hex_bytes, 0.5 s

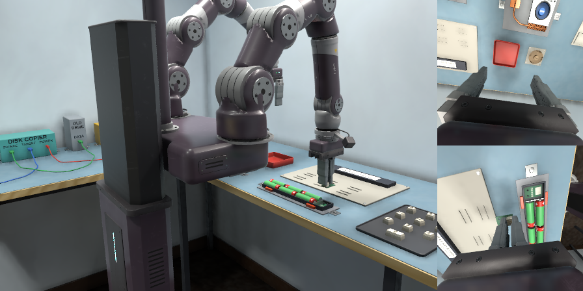R 302 377 1064, 1 100 1, -82 1 -57, 11. L 186 195 1453, 0 100 0, -56 0 83, 94. Base. Camera 431, -1 24 97, 100 3 0

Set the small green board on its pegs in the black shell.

9E9B208627FC7F97F3E92800800800800800800000800800800
